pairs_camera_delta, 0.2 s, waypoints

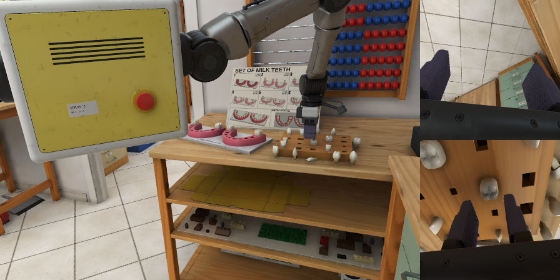R 357 -24 1077, 6 94 33, -36 33 -87, 36. L -399 -261 1016, 7 94 32, 93 -18 32, 94. Base. Camera 1196, -6 -94 -32

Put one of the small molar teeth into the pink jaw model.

R: position x=+6 y=+12 z=+0 rotation rx=-0.2 ry=+0.7 rz=+0.1 | L: position x=+0 y=+0 z=+0 | base forward=+0 left=+0 turn_left=+0.0
